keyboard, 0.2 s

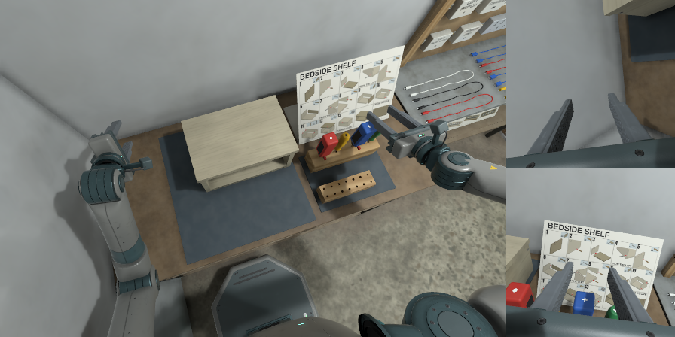R 386 647 416, -27 43 86, 95 -2 31, 58. L -386 665 353, -26 58 78, 18 82 -55, 60. Base. Camera 1810, 0 94 35, 100 0 0

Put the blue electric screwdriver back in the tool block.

esc
